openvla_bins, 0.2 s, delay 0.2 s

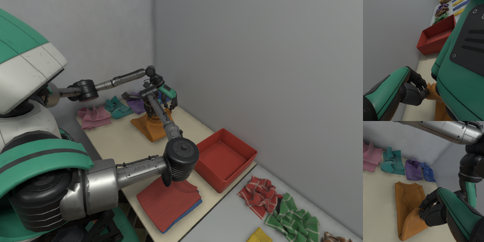R -164 -28 904, -7 77 64, -5 -64 76, 0, tips 16 43 122, 21 57 125, 4 56 124, -12 53 122, -28 55 109. L -72 -71 971, -7 77 63, -97 -20 14, 0, tips 16 -42 123, 20 -57 125, 4 -56 125, -12 -51 122, -27 -54 110. Base. Camera 707, 8 -77 -63

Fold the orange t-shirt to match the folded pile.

118 127 140 128 128 128 0 128 128 128 128 128 128 128 128 128 128 128 128 128 128 128 119 127 140 128 128 128 1 128 128 128 128 128 128 128 128 128 128 128 128 128 128 128 128 128 128
